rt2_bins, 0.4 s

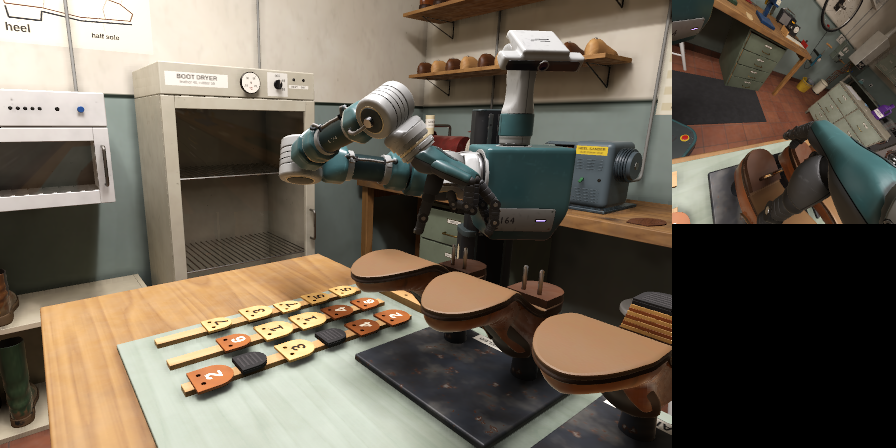R 400 -217 1041, 2 8 -100, 15 98 9, 96, tips 15 -11 123, 23 105 124, 5 99 127, -10 40 66, -21 39 59. Base. Camera 1098 -396 1208, -97 -3 -23, -3 100 1

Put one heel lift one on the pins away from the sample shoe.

0 126 121 128 128 128 128 16 128 133 129 127 120 129 127 121 128 128 128 128 128 128 128 128 128 128
